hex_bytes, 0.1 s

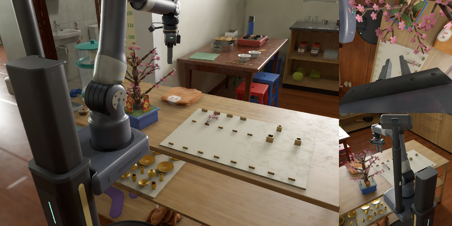R -8 329 1200, -5 100 -8, -7 8 99, 25. Base. Camera 1449, -1 44 90, 100 3 0

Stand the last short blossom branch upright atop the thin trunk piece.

75D82C8BC7E17BEA0FC6D800800800
